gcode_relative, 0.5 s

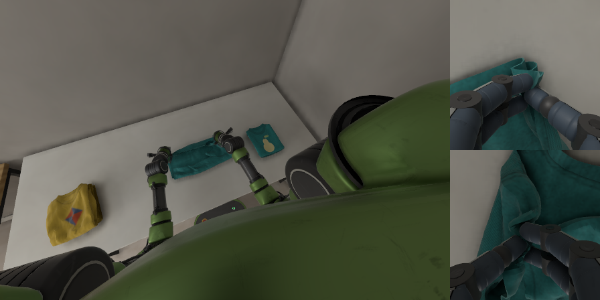R 516 -161 65, 38 0 -93, -83 -44 -34, 0, tips 0 -7 146, 12 4 147, -12 4 146. L 551 148 43, 37 0 -93, 84 -42 34, 0, tips 0 8 145, 12 -2 146, -12 -4 147. Base. Camera 88 -24 881, 39 -17 -90, -39 -92 0

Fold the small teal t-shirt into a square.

T1 G91 G1 X-1.8 Y0.0 Z-5.9 A0.0 B-0.8 C0.2 S0.0
T2 G91 G1 X-0.6 Y0.1 Z-2.2 A0.3 B-1.0 C0.0 S0.0
